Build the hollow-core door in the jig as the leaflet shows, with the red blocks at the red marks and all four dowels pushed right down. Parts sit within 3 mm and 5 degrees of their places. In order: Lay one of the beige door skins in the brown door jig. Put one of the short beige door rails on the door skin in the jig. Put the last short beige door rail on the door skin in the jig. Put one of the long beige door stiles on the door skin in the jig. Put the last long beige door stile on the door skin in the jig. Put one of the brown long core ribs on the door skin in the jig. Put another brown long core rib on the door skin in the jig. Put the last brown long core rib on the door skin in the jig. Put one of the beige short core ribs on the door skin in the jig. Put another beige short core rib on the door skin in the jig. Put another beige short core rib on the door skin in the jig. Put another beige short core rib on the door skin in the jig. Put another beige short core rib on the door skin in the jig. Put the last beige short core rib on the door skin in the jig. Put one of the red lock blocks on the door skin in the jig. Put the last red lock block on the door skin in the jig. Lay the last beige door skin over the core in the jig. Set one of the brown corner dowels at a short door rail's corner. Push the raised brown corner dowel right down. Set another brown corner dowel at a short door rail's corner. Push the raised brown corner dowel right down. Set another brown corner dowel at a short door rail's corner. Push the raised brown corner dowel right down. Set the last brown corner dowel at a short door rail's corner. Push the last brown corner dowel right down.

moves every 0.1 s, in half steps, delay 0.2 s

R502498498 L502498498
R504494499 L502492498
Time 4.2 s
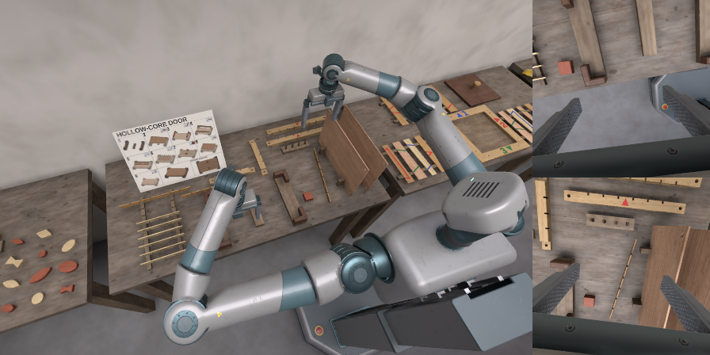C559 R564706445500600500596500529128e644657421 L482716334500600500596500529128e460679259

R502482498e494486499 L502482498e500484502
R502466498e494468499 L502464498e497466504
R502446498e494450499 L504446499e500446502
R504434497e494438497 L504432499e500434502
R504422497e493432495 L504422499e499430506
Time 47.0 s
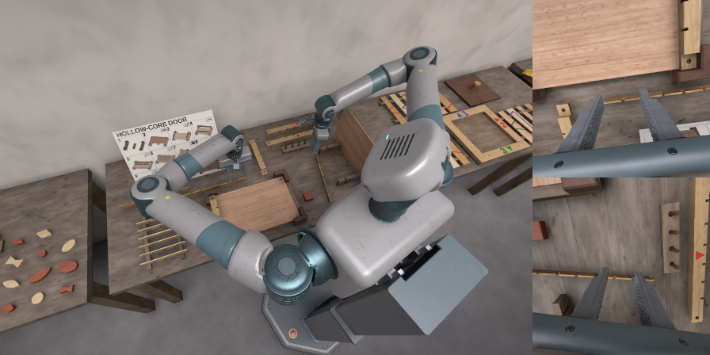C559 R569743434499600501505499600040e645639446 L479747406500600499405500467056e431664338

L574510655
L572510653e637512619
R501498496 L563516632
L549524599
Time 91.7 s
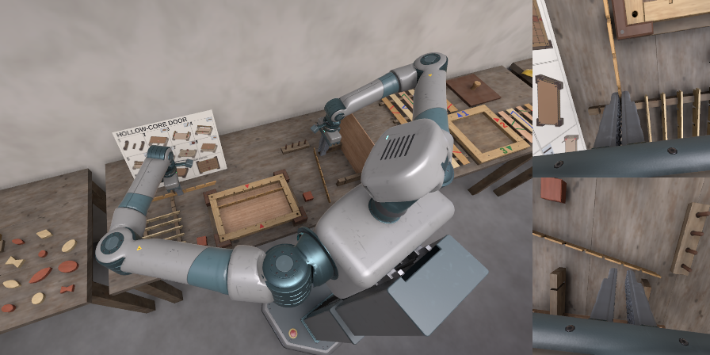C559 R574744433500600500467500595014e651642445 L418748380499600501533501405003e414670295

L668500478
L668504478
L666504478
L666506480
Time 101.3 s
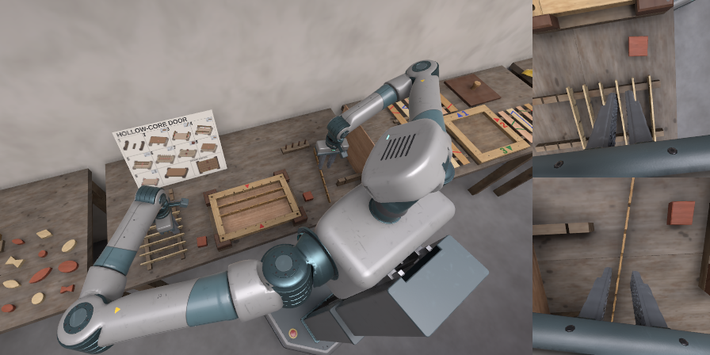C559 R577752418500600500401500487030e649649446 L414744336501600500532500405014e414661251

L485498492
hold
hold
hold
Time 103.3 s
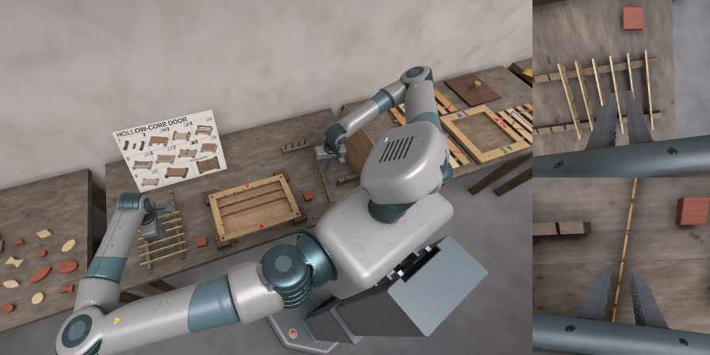C559 R577763418500600500401500486030e647657446 L407744333500600500532500405014e414662249

hold
hold
R502500500500500500470
R502498500
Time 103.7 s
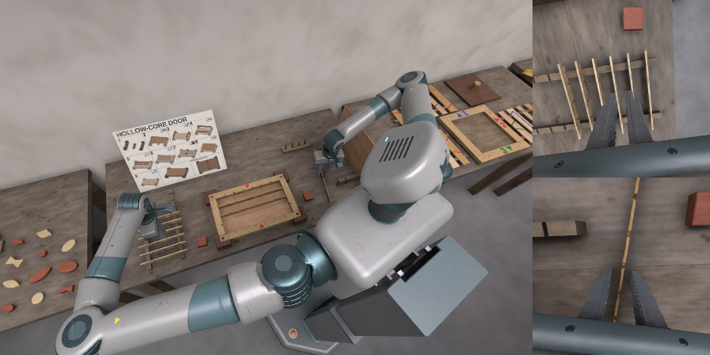C559 R577770418500600500401500486030e645661446 L407744333500600500532500405014e414662249

hold
hold
hold
hold
R502462498
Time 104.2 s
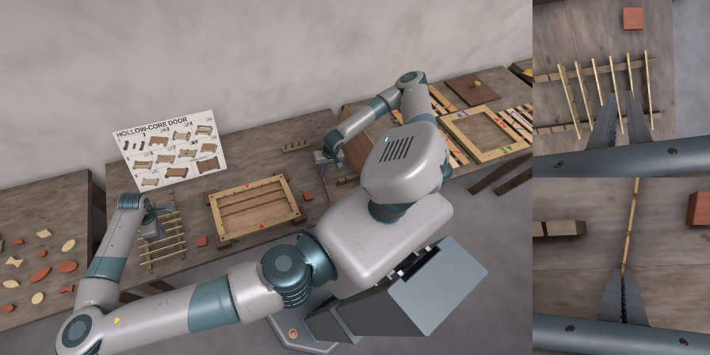C559 R577770418500600500401500486003e645661446 L407744333500600500532500405014e414662249

R498426498500502500500
R489394490500506500500
R475386476500514500500e483438508
R438408449500532500500e425456518
R403438424500550500500
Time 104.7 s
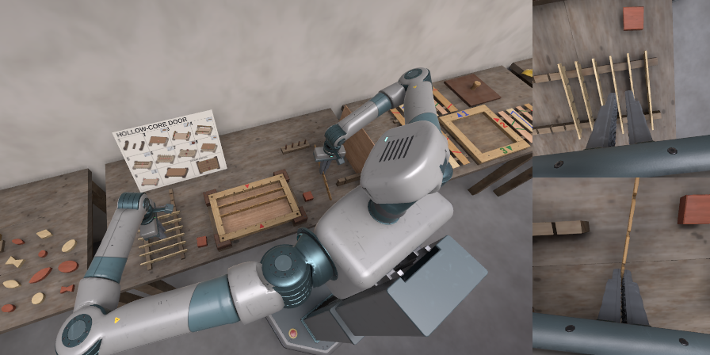C559 R576759417500600500401500488003e647654446 L407744333500600500532500405014e414662249

R376466405498562500500
R362480397498570500500
R359488392500572500500
R359490390500574502500e296534485
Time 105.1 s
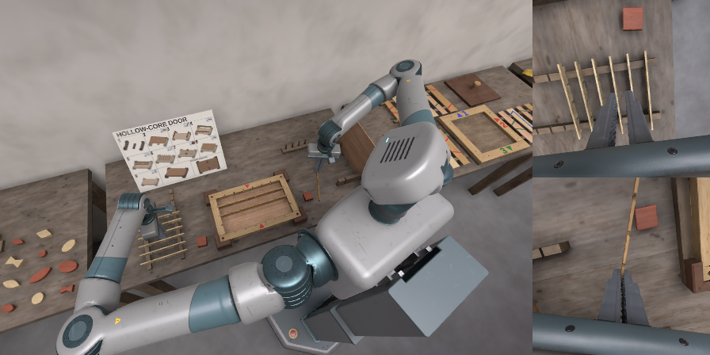C559 R564749409500600500400500509003e631652450 L407744333500600500533500405014e414662249

R360494388500574502500e300536469
R359498390500574502500e310536456
R360502388500572502500
R359506390500572502500
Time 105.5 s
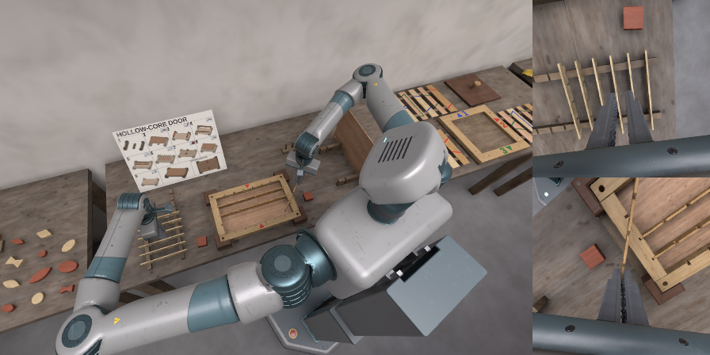C559 R538748390501600500414500551003e591658447 L407744333500600500532500405014e414662249

R359508390500572502500
R363510395500572502500
R378514405500566502500
R399518422500556502500
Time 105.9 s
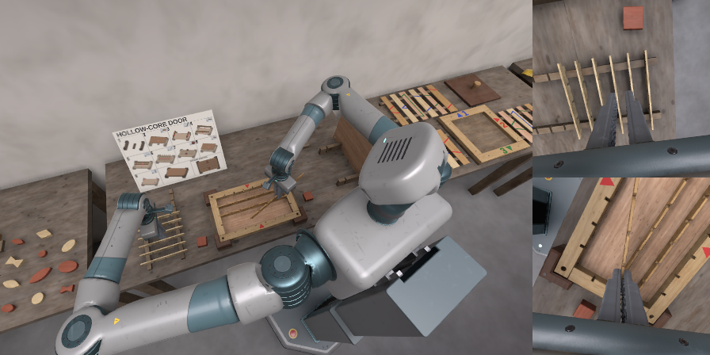C559 R515749373501600500440500580003e564665436 L407744333500600500532500405014e414662249

R432528447500536502500
R464534471e466528467
R485528488500508502500e486518484
hold
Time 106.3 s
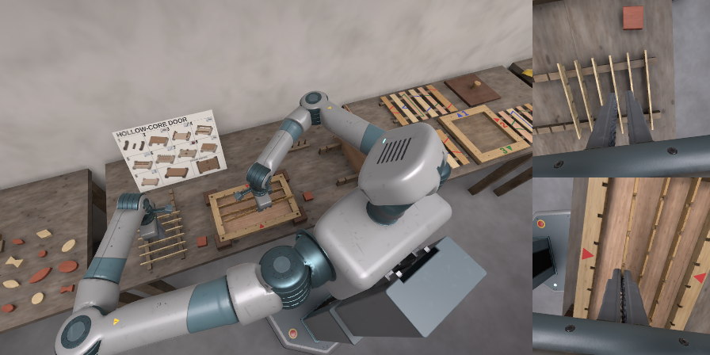C559 R499753361501600500465500594003e551672426 L407744333500600500532500405014e414662249

R502506498
R502502498500500502500
hold
hold
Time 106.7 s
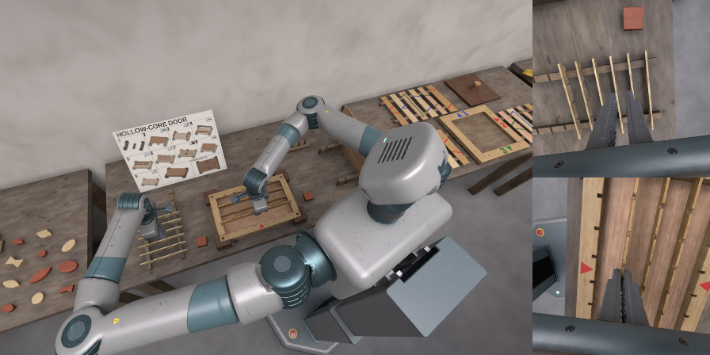C559 R498756361500600500467500595003e551673425 L407744333500600500532500405014e414662249

R504502501
R504506501
R502512500
R502518500
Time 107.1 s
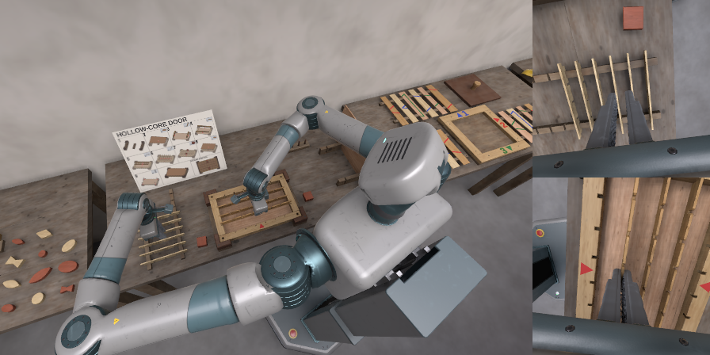C559 R498756360500600500467500594003e551673425 L407744333500600500532500405014e414662249

R502522498
R502524498
R502526500
R502526500
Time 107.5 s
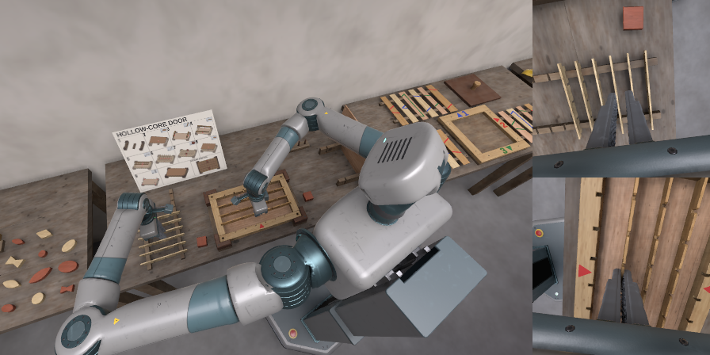C559 R498760360500600500467500595003e551675425 L407744333500600500532500405014e414662249

R504520501
hold
hold
hold
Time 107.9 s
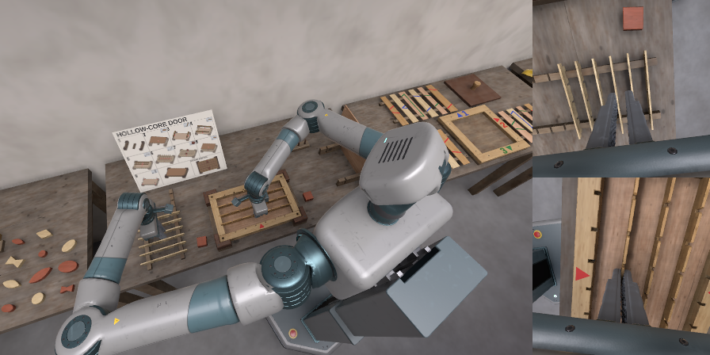C559 R498762360499600500467500594003e552677425 L407744333500600500532500405014e414662249

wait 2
R506508501
R510504501
R512502504
R516502504
hold
